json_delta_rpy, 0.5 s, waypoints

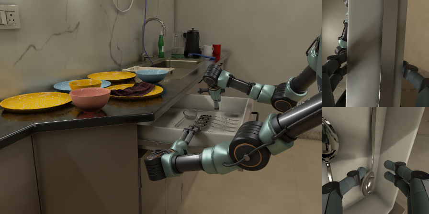R 500 -627 66, -1 -68 -73, 18 -72 67, 32, tips 0 -25 146, 12 24 147, -12 24 147. L 503 -153 35, -29 -96 -1, 0 1 -100, 88, tips 0 52 146, 12 -54 147, -12 -52 147. Camera 280 895 470, 31 -91 -27, -95 -32 -1

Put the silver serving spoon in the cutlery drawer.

{"right": {"position": {"x": 8.7, "y": 31.9, "z": 107.1}, "rotation": {"roll": -1.1, "pitch": -11.4, "yaw": 5.9}, "grip": 0.47, "thumb": {"thumb_x": 0.0, "thumb_y": -13.6, "thumb_z": -0.1}, "index": {"index_x": 0.0, "index_y": 13.9, "index_z": -0.1}, "middle": {"middle_x": 0.0, "middle_y": 14.5, "middle_z": -0.1}}, "left": {"position": {"x": -7.9, "y": 1.2, "z": 0.4}, "rotation": {"roll": -0.6, "pitch": 0.3, "yaw": -0.5}, "grip": 0.77, "thumb": {"thumb_x": 0.0, "thumb_y": 4.9, "thumb_z": -0.2}, "index": {"index_x": 0.0, "index_y": -5.1, "index_z": -0.3}, "middle": {"middle_x": 0.0, "middle_y": -5.0, "middle_z": -0.2}}}
